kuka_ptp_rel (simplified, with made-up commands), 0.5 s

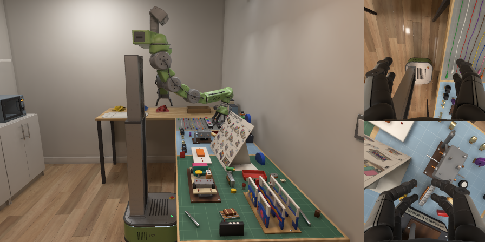R joints -25 27 21 49 120 150 22, 498 4 939, -28 -9 -96, -51 86 7, 28, tips 18 -22 147, 18 22 146, -18 22 147, -18 -22 147. L joints 92 -26 65 77 68 -157 157, 69 549 1005, 0 -1 -100, 100 1 0, 126, tips 18 74 147, 18 -74 147, -18 -74 147, -18 74 147. Torso joints 829. Base. Camera 174 -1763 1407, 3 97 -24, 100 -3 0

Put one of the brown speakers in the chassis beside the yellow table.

R: PTP_REL {A1 2.51, A2 6.48, A3 -12.41, A4 -2.44, A5 11.44, A6 -16.43, A7 9.33}
R: GRIP(27.6)
L: PTP_REL {A1 -0.11, A2 0.17, A3 -0.12, A4 -0.11, A5 -0.09, A6 0.06, A7 0.04}
